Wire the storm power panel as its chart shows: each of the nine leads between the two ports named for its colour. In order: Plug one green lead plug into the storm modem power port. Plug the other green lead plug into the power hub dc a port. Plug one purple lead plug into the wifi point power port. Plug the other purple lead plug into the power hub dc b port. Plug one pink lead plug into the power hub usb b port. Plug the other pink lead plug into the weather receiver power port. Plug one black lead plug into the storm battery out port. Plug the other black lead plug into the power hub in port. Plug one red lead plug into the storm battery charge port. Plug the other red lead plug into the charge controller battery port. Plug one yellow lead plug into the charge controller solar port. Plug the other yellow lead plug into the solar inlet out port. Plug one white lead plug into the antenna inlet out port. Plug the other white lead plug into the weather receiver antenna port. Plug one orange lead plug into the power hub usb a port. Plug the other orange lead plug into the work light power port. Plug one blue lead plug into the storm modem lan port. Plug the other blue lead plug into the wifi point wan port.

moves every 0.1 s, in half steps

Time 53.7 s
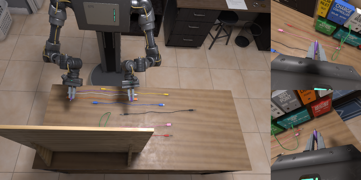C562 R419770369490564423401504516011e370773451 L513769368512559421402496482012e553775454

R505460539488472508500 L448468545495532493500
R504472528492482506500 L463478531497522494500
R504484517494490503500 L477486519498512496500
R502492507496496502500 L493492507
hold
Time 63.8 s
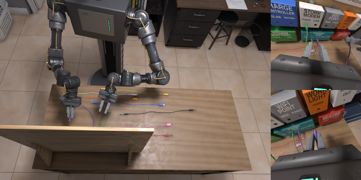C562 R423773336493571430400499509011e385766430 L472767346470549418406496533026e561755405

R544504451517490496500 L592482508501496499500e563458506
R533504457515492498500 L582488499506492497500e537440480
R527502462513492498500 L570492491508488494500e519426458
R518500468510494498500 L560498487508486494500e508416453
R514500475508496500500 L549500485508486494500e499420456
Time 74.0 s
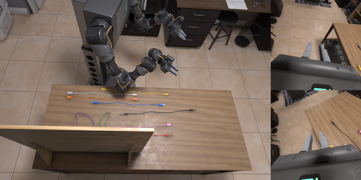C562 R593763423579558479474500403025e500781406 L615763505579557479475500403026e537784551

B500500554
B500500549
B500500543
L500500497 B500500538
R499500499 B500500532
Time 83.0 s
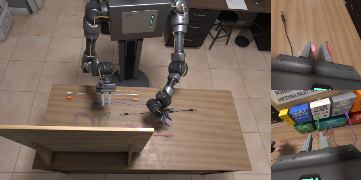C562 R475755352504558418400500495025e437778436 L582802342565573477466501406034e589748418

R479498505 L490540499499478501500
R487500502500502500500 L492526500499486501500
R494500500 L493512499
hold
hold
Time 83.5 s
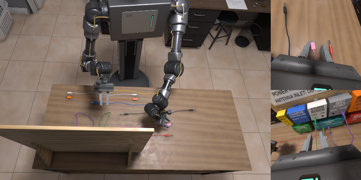C562 R473755352503557418400500496025e435778438 L581807341566573483474500403037e580744415

L499502501
hold
L499500501
hold
hold
L504508501500498500500
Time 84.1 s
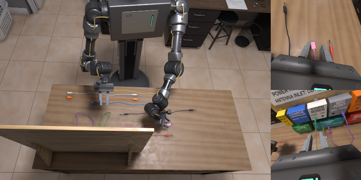C562 R473755352503557418400500496025e435778438 L581807342566573483474500403037e581745415

L510518504500496500500
L510524504500494500500
L509528505499494501500e486492495
L504524504e486492495
L503520503e486498498
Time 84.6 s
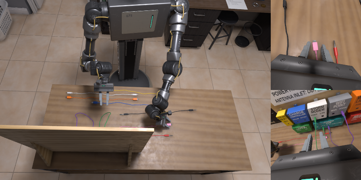C562 R473755352503557418400500497025e435778438 L583814343567573485478500402037e578743414

L500516500500500500500e484498499
L500512500e487498499
L500506500e493500499
L500504500e496500499
Le497500500
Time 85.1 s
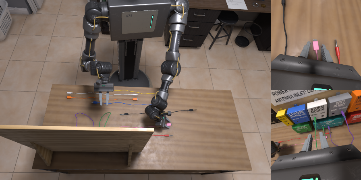C562 R473755352503557418400500496025e435778438 L583816343567573485478500402037e575743414

hold
L499502499
L499502499500500500463
R500500500
hold
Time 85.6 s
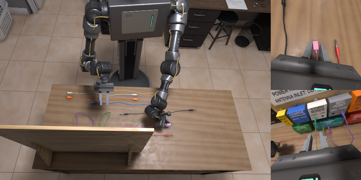C562 R473755352503557418400500496025e435778438 L583816342567573485478500402019e574742414

R500500500
hold
hold
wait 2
R514512494504504498500 L504498501
R531526487508510497500 L509494502
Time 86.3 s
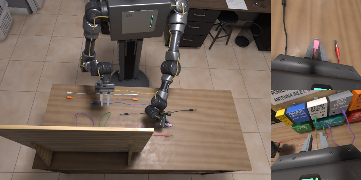C562 R474757351502559419400501499025e435777437 L583815343567573485478500402017e575743414

R549544479514518494500 L518488501
R565562473519526491500 L526484502
R571572470519534491500 L533482503500502500500
R568576470518540489503 L538484505
R557574473515544489500 L541486505
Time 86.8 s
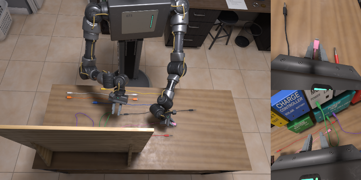C562 R491775344484571431405507529028e439768418 L591811343566573484477500403017e586746416

R550572475512544490505 L543488504
R543570477511544491500 L544490505
R536566479511546491503 L546490506
R527558482510546492500 L546492506
R518556484508546494503 L546492506
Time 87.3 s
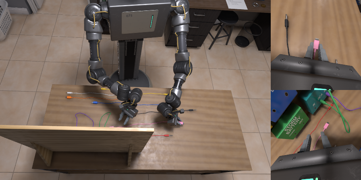C562 R500792338463578450427508567036e455761406 L603809345566573484477500403017e597748419

R506552487507546495500 L541492505
R498548490507546498500 L538494505500498500500
R491542492507546498500 L536494505
R487536494507542498500 L534496504
R484530496508536500500 L529496504
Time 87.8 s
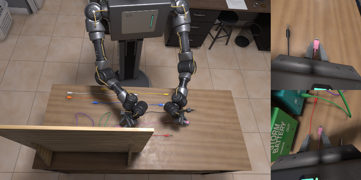C562 R499803335448581473458504591036e470754402 L613807346566573485478500402017e605749422

R484522499506528500500 L521496503
R487512499504520498500 L514496502
R490506499503512500500
L501498501
R499502501
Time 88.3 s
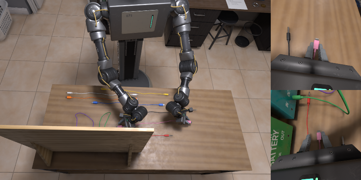C562 R496807335445582485474500596036e475750400 L616807346567573485478500402017e607749423

R500500500500500500500
L500500500
hold
hold
R499500501
R497504503
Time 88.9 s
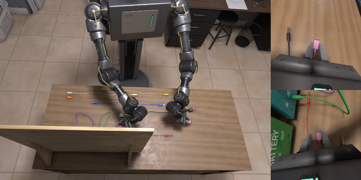C562 R496807335445582485474500597036e475751400 L616807346567573485478500402017e607749423

R497512506
R498522509
R498528511
R498526509
R499522504
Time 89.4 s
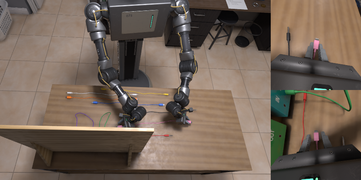C562 R495813337444582485474500597036e475752402 L616807346567573485478500402017e607749423

R501518501
R500512500
R501508499
R500506500
R500504500
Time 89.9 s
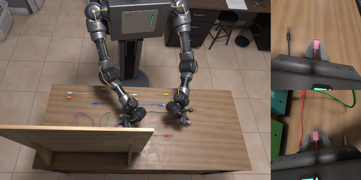C562 R495816337445582485474500597036e476752402 L616807346567573485478500402017e607749423

hold
R500502500
R500502500500500500464
hold
hold
hold
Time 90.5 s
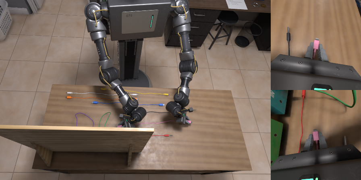C562 R495816337444582485474500597018e476752402 L616807346567573485478500402017e607749423

hold
hold
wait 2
R500484500497498494500 L499478499500502497500
R500462497495494490500 L494452500497506494500
R497434497491480489500 L485422505494516489500
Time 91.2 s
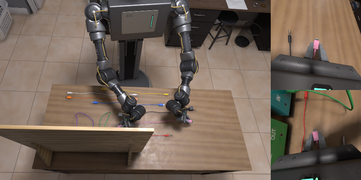C562 R496812336448584482472503596017e472754403 L616802346567572483476499403017e609750424

R497416500488466489500 L475404512491526483500
R497418503487456494500 L467406519491534483500e530516527
R499430501489452501500 L464422521492538485500e527518530
R501440501490448505500 L464438521491540486500e528516531
R504448501489450506500e461514516 L461448522491540489500
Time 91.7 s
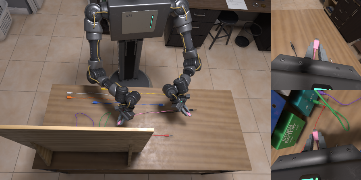C562 R496791337466581453433514573017e455762407 L606778351565559452443496418017e617754432

R503452506488450508500 L460454523494542492500
R502452507489450509500 L460458523494542492500
R502452510488450510500 L459462522494540495500
R503452511486452509500 L459464522496540496500
R505448515485452511500 L459464522498540496500
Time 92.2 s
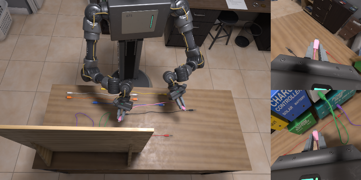C562 R497778339487572432406514532017e444765412 L595767357545553428416497446017e624756440

R506442517485452511500 L460462520500540497500
R505436521484452512500 L458464519503538500500
R507432525482454514500 L457462518504538498500
R505434527484462512500 L461464513504532498500
R503440524485470511500 L472468510506524500500
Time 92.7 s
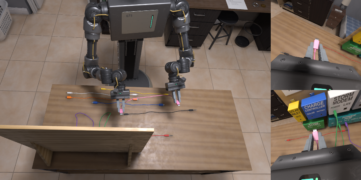C562 R498760346510561421401504490017e443772422 L584757362519555419403499476017e614769450

R502454515488480508500e537520531 L483476506506514500500
R500470508492488506500e529512518 L489486503504508498500
R502486504e513504506
R501496501e503502503 L500500500
hold
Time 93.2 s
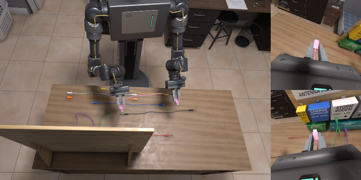C562 R498755347514557419402500482017e449775427 L582755362515557419402500482017e599775453

hold
L497500500500502500500
hold
R500500500
hold
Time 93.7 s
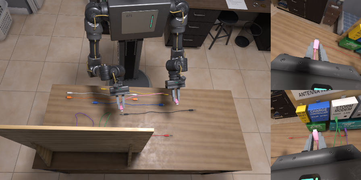C562 R498755347514558419402500483017e449775427 L582755362514557419402500483017e598775454

B500500497
B500500486
B500500469
B500500454
R494500500 L496498499 B500500442
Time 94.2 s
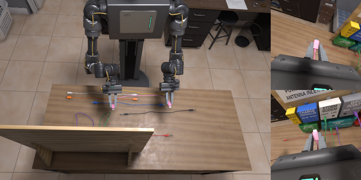C562 R482755350505558418400500493017e443775432 L567755356506557418400500493017e594775447

L496498499 B500500435
B500500435
B500500439
B500500449
B500500462
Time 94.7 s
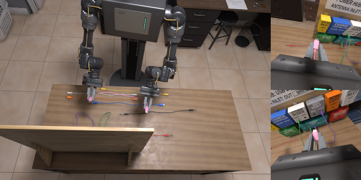C562 R450755361488558419401500515017e430775451 L534755348488557419401500515017e580775429

B500500479
R503500500 L504500501
R504500498
hold
hold
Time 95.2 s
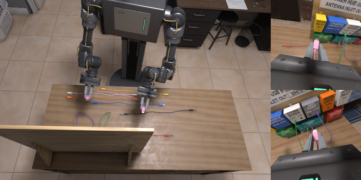C562 R447755362485558419402500518017e428775454 L531755347485557419402500518017e577775428

L500500500
hold
hold
hold
R500510500e500510500 L500510500e500510500
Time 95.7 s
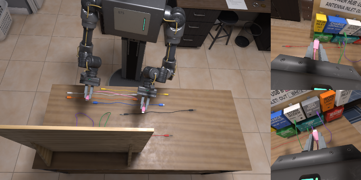C562 R447755362486558419402500518017e428775454 L531755347486557419402500518017e577775428

R500526500e500526500 L500526500e500526500
R500540500e497538500 L500540500e503538500
R500550500e487540502 L500550500e514540497
R500550500e487540502 L500550500e514540497
R500542500e494540500 L500542500e504540498
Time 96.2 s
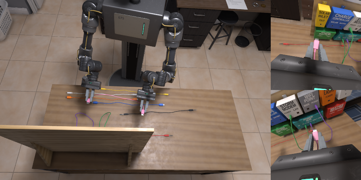C562 R447767362485557419402500518017e425784454 L531767347486557419402500518017e580784427

R500540500e500542500 L499540501e499542501
R500536500e513544498 L499536501e487544502
R500522500e522538496 L500522500e478536504
Re514516497
hold
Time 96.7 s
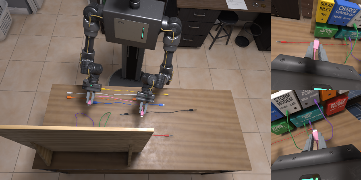C562 R447773362486558419402500517017e429793454 L531773347485558419402500518017e577794428

hold
L500500500
R500500500
L500500500
hold
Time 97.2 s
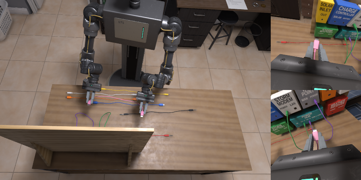C562 R447773362486558419402500517017e428793454 L531773347486557419402500518017e577793428

R490502496 L493500502500502500500
R474504487500502500500 L482500499500504500500
R448512474500504500500 L464498497500508500500
R420520463501506501500 L448498498500512500500
R403528455504506498500 L435498500501514501500
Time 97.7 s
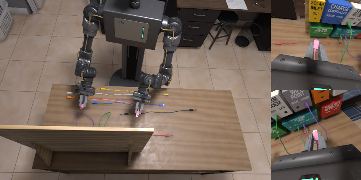C562 R434776356483558421402499521017e423792454 L522773347480557421403500524017e575792425

R400532455508504497500 L434498502501516501500
R404538453513502495500 L435500503501516501500
R410542453515500495500 L436500504503514500500
R415550447518496495500 L432500503503512500500
R422556443521494495500 L428500505501512501500
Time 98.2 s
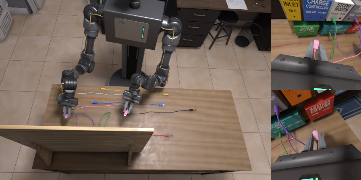C562 R409788342487570429402502520017e429788445 L504772348470559425407499536017e567789421

R439556442520490496500 L432502506500510500500
R461552442518486498500 L438502506500506500500
R480546444517484499500 L446500505499504501500
R495538449513484501500 L455500505499504501500
R507530457510486501500 L463500505
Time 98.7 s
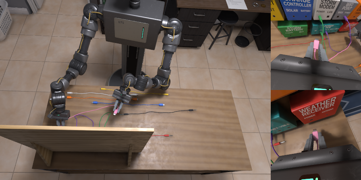C562 R401801328496579439400501508017e419775432 L490773349467558426409499540017e567781410

R511524467507488501500 L473500503499500499500
R512516475504490501500 L482500502
R509510484501492501500 L489500501
R507506490 L492500500499500501500
R504502493500498500500 L496500502
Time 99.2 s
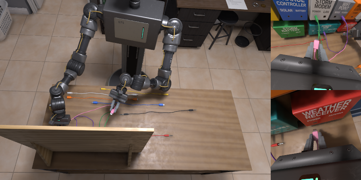C562 R404805322500582442400500501017e417769427 L485773349467557425408500540017e567777405

L499500501
hold
hold
R500500500
R497500494
R495498487
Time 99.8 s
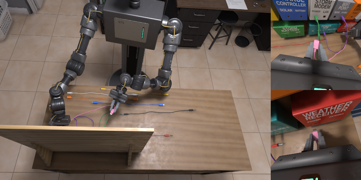C562 R403805321500582443400500500017e417768426 L484773349467557425408500540017e567776405

R494498483
R494496483
R497498486
R498498485
R501500484
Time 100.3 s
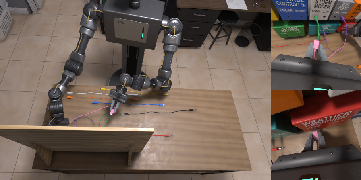C562 R402805316500582443400500500017e416763422 L484773349467557425408500540017e567776404

R502500483
R502498480
R500498476
R500498476
R502500480
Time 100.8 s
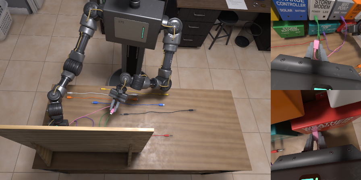C562 R402805314500583444400500500017e416758419 L484773350467557425408500540017e567776404

hold
hold
hold
hold
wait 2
R502500483
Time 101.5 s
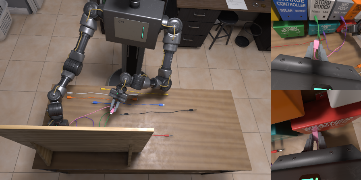C562 R402805314500583444400500500017e416758418 L484773350467557425408500540017e567776404

R504500490
R504500498
R503498503
R503498506
hold
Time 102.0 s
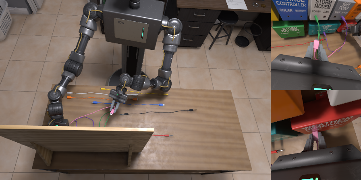C562 R402805314500582443400500500017e416761420 L484773349467557425408500540017e567776404

R503498506 L500498503
hold
hold
hold
hold
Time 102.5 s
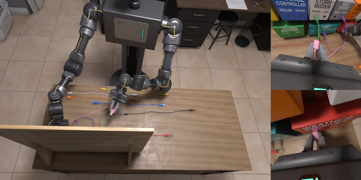C562 R402805314500582442400500500017e416761420 L484773349467557425408500540017e567776404

R502498507500498500514
hold
R503498506 L503498503
R503498506
R503498503
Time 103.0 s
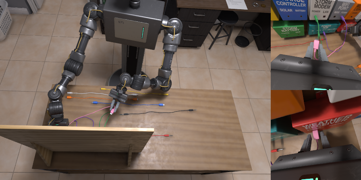C562 R402805315500581442400500500031e416761421 L484773350467557425408500540017e567777405

R502488510497504500500
R500472524492508500500e496540534
R504454547482514502500e496566558
R506440565476518505500
R514438580475520507500
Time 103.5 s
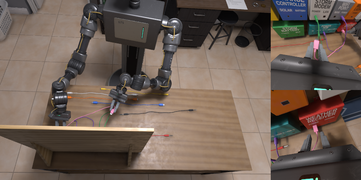C562 R403796324492574433400498509031e416774432 L484773349467557425408500540017e567777405

R521440587473522508500
R531446591476522508500
R538452592480518507500
R547458591483512504500
R552464591487508502500
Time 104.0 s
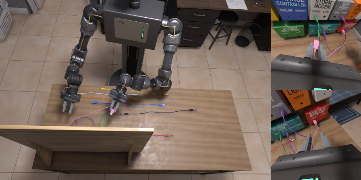C562 R413780351475558422404496528031e412788456 L484773349467557425408500540017e567777405

R559468586492500500500
R563472579496494499500
R562476565498488496500
R553480551503486494500
R538488535504490496500
